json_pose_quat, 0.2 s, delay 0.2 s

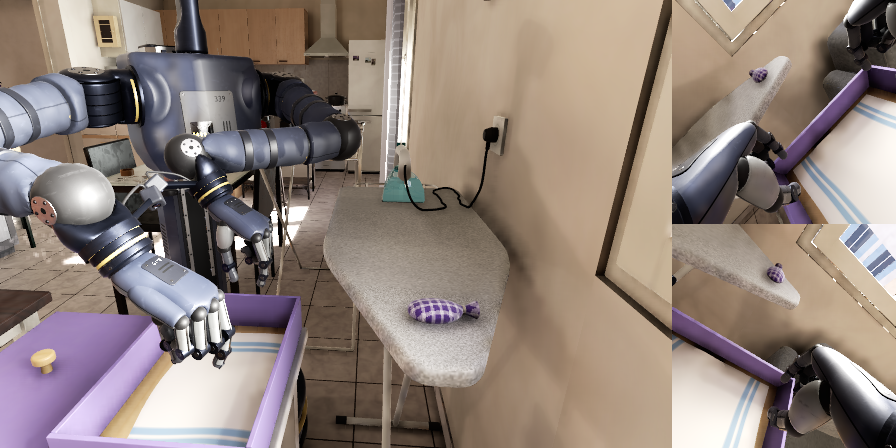R 618 -248 885, 1 0 -100, 76 65 1, 22, tips 15 21 124, 15 73 125, 6 44 74, -10 40 66, -21 39 60. L 471 -108 886, 1 -1 -100, -85 -53 0, 22, tips 15 -21 125, 15 -73 126, 7 -43 74, -10 -40 66, -21 -39 59. Base. Camera 1026 -368 1192, -73 60 -33, 63 77 0
{"right": {"position": [0.618, -0.248, 0.885], "rotation": [0.004, 0.416, 0.909, 0.004], "gripper": 0.022, "thumb": [0.015, 0.021, 0.124], "index": [0.015, 0.073, 0.125], "middle": [0.006, 0.044, 0.074], "ring": [-0.010, 0.040, 0.066], "little": [-0.021, 0.039, 0.060]}, "left": {"position": [0.471, -0.108, 0.886], "rotation": [0.002, 0.874, -0.486, 0.009], "gripper": 0.022, "thumb": [0.015, -0.021, 0.125], "index": [0.015, -0.073, 0.126], "middle": [0.007, -0.043, 0.074], "ring": [-0.010, -0.040, 0.066], "little": [-0.021, -0.039, 0.059]}, "base": [0.000, 0.000, 0.000]}

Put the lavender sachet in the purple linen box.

{"right": {"position": [0.615, -0.252, 0.902], "rotation": [0.000, 0.425, 0.905, 0.003], "thumb": [0.015, 0.021, 0.125], "index": [0.015, 0.073, 0.126], "middle": [0.006, 0.043, 0.074], "ring": [-0.010, 0.040, 0.065]}, "left": {"position": [0.468, -0.110, 0.903], "rotation": [0.001, 0.857, -0.515, 0.001], "thumb": [0.015, -0.022, 0.125], "index": [0.015, -0.073, 0.125]}}
